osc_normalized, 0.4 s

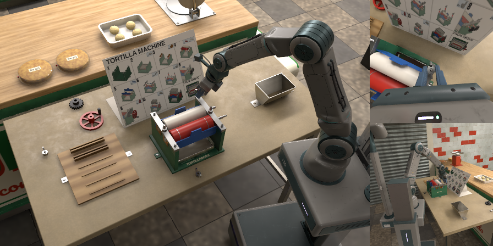R 432 -377 996, 28 -25 -93, -68 -74 0, 20. Base. Camera 758 671 2103, -16 -63 -76, -98 20 4

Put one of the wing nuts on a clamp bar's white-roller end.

[0.002, 0.000, -0.060, 0.000, 0.000, 0.000, 1.00, 0.000, 0.000, 0.000]
